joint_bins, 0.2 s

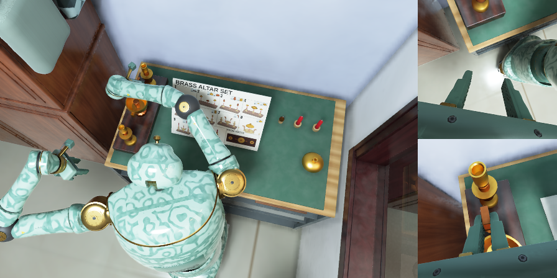R joints 126 -12 -107 55 -132 103 61, 683 36 206, 52 -27 -81, -46 -89 0, 11. L joints 135 90 -73 140 -96 123 -45, 331 298 268, 14 -26 -95, -88 -48 0, 47. Torso joints 158. Base. Camera -107 -131 1444, 34 -6 -94, -23 -97 -2

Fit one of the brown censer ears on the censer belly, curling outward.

126 128 128 129 127 127 130 1 128 128 128 128 128 128 128 110 128 128 128 128
